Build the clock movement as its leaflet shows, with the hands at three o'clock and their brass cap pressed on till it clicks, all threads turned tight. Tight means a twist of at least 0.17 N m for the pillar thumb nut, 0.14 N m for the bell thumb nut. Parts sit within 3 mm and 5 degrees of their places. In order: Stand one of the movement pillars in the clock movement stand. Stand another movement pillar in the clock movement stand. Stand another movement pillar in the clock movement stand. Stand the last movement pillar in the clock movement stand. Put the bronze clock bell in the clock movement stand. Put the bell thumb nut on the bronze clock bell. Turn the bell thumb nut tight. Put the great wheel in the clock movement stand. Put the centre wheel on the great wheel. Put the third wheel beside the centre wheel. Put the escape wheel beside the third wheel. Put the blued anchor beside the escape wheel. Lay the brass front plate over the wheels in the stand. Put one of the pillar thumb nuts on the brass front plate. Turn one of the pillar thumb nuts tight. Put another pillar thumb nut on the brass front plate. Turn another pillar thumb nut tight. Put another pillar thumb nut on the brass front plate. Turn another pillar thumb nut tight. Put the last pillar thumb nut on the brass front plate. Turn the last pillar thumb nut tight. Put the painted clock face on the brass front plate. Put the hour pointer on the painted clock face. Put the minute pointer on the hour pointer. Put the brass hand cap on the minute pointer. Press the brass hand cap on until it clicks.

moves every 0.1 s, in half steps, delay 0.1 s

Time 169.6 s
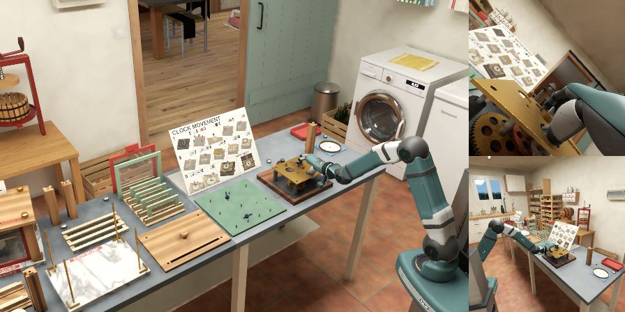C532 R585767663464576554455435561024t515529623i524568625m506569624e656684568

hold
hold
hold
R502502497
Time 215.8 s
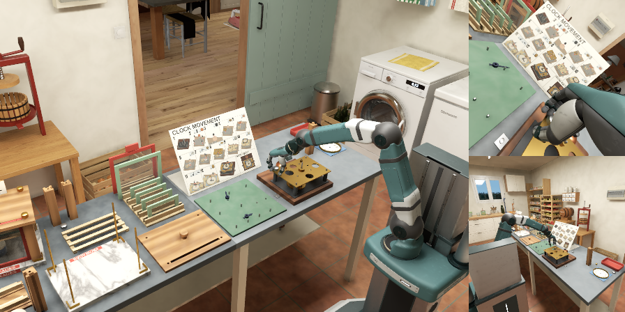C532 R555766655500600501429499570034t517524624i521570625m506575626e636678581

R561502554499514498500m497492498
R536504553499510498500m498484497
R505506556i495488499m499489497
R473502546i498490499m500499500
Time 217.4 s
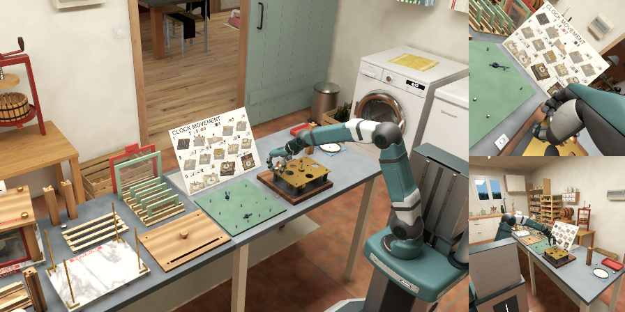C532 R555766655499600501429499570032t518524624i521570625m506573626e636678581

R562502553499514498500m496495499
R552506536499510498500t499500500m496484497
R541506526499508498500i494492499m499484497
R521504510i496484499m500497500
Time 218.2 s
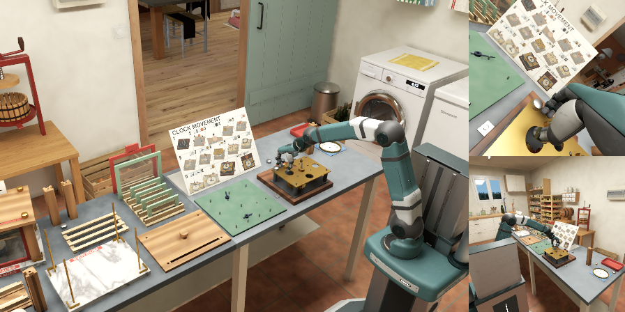C532 R564766662500600500434499575030t515524624i520567625m504570625e639678582

R476500530
R463500524500498500500
R458500494500494500500
R465498475500492500500
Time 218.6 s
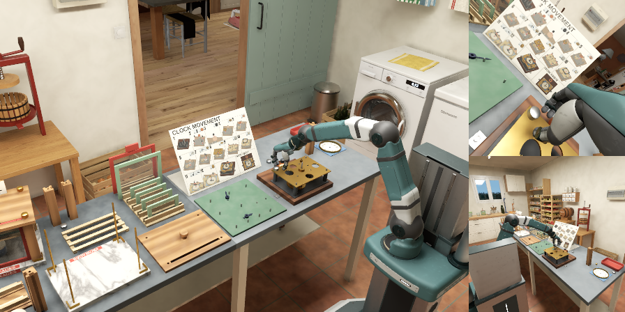C532 R559766666500600500433500575031t515524624i521570625m504570626e636680585

R482500483
hold
hold
hold
R520496516500504500500
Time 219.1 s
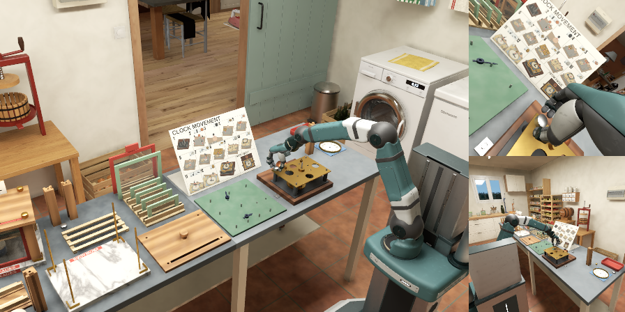C532 R555766663500600500431500573031t515524624i521570625m504570626e634680585

R532496532500508500500
R513496535
R480500527500500500500
R463500505500494500500
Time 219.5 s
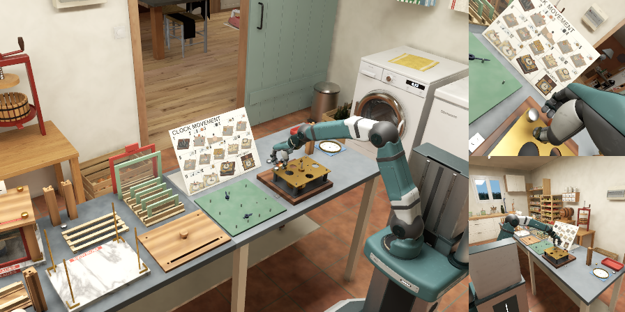C532 R559765667500600500434500575031t515523624i521570625m504570626e635681587

R462500482500492500500
R461498466501490502500
R459500460500490500500t508502500
R478502452t514504501
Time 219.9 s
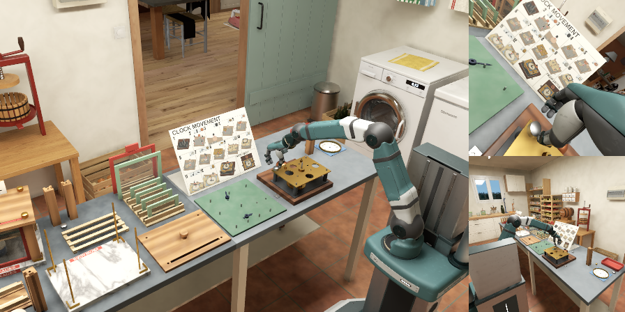C532 R552765666500600501430500572034t501521623i521570625m504570626e631682588

R502510448498496501500t517506501
R527504457t509504500
R538498463501500502500t502500500
R542500492500506500500t498499500
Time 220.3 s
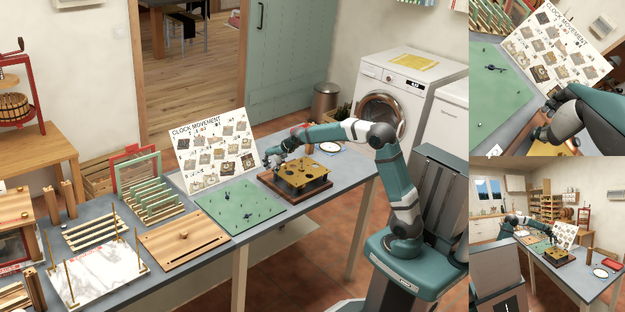C532 R551766657500600501427500569030t517524624i521570625m504570626e634680583

R543500522499510498500
R554502544499514498500m499497499
R561502558499514498500m496495498
R544504572499514498500m493491498
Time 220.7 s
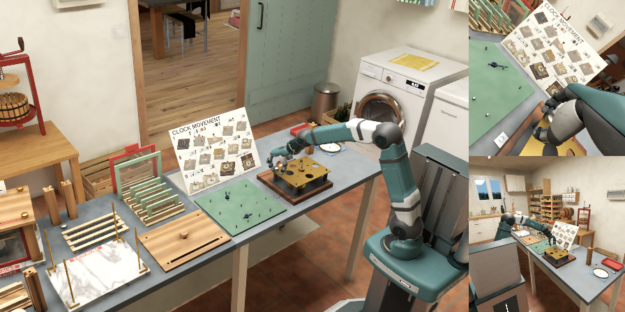C532 R556765655499600501430499571035t516524624i521570625m510577627e637677580

R513512568m496485497
R480510551499504498500i497494499m499496499
R463502531500498500500i499498500m500501500
R463500505500494500500i500500501m501503501
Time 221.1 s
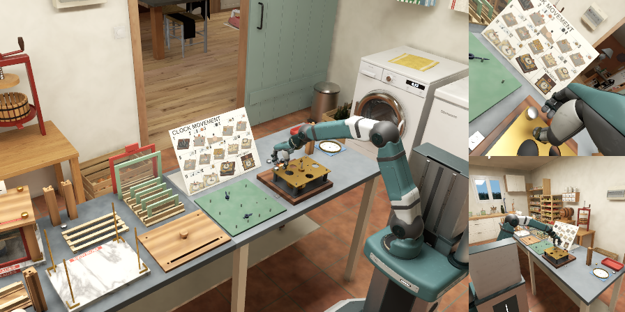C532 R559766668500600500434500575030t515523624i521570625m503568624e635681587

R461498480500492500500i501501500
R459498467500490500500
R459500460500490500500t507502501
R479506454500494500500t514504501
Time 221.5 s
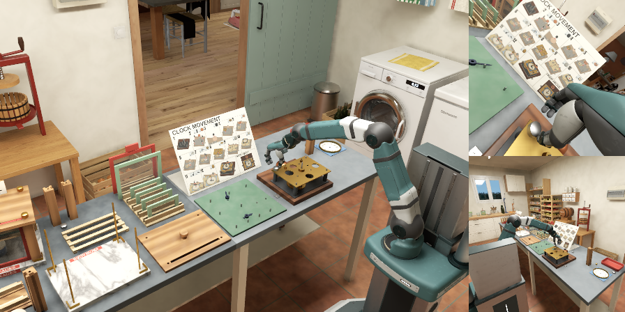C532 R552765666500600500430500572035t503520623i521570625m504570625e631682588

R503510450498496501500t516506501
R527502454t507504500
R538498463501500502500t500501500
R543500493500506500500t497499500
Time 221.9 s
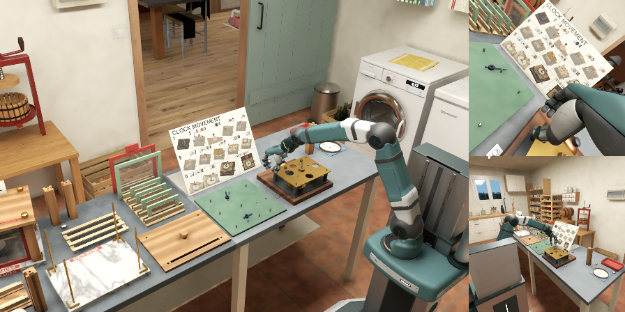C532 R551765657500600500428500569031t518524624i521571625m504571625e634680583

R544500524500510500500
R551502543499512498500
R558502558499514498500m496496500
R543504575499514498500m493493499
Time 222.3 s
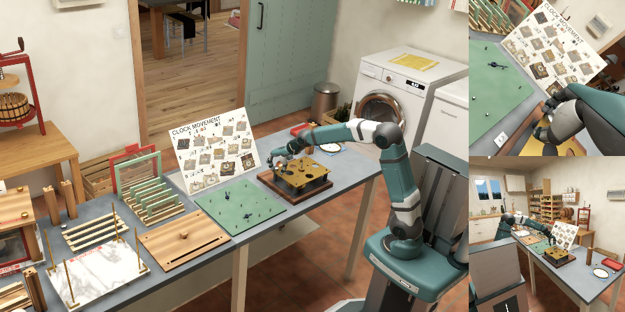C532 R556765655500600501430499571034t516524624i522570625m511575626e637677580

R523504585m490491499
R507510555497506499500m491487498
R472504494500496500500m498497499
R476498478m500502500
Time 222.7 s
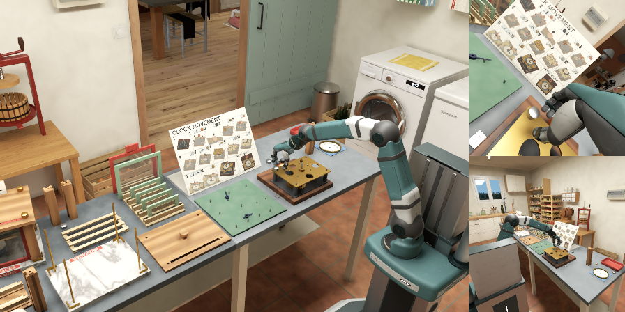C532 R559766666500600500433500575031t515523624i522571625m504568625e636680586

R489500490500496500500
hold
R499500498
R504500502
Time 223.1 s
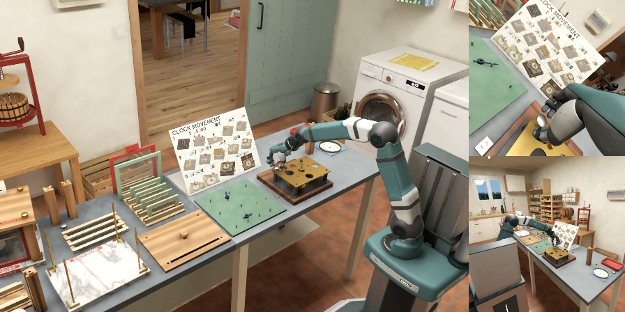C532 R555765663500600500431500572032t515523624i522571625m504570625e634680585

R519500519500506500500
R529500534500508500500
R509500537500506500500
R480502527500500500500
